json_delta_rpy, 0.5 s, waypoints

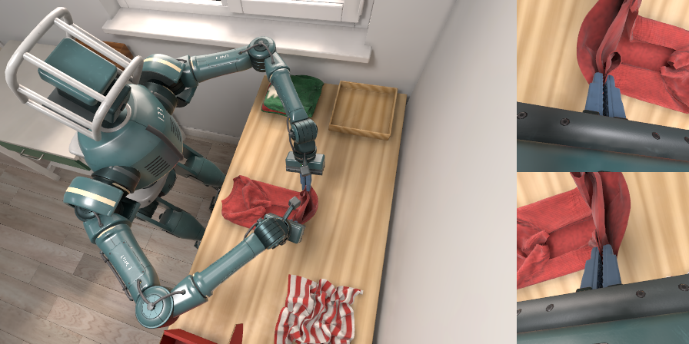R 532 -83 142, 14 41 -90, 99 -13 9, 4. L 543 49 142, 13 -41 -90, -99 -5 -12, 3. Base. Camera 627 -311 1045, -25 37 -89, 94 29 -14

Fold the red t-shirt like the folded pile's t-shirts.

{"right": {"position": {"x": -53.9, "y": 2.3, "z": 38.8}, "rotation": {"roll": -0.4, "pitch": 2.8, "yaw": 2.0}, "grip": 0.01}, "left": {"position": {"x": -56.7, "y": 1.8, "z": 38.7}, "rotation": {"roll": 0.1, "pitch": 2.5, "yaw": -2.2}, "grip": 0.01}, "base": {"forward": -0.1, "left": 0.0, "turn_left": 0.0}}
